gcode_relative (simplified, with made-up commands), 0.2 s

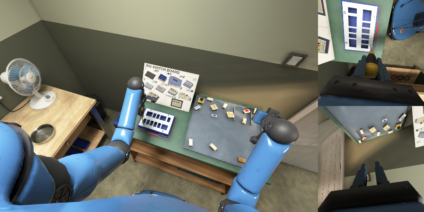R 542 -359 410, 75 -23 -62, 29 96 0, 26. L 560 228 229, 0 0 -100, -98 19 0, 30. Base. Camera 103 16 945, 58 13 -80, 21 -98 0

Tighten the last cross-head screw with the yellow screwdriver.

T2 G91 G1 X-1.8 Y-0.5 Z0.1 A0.0 B0.0 C24.2 S0.3
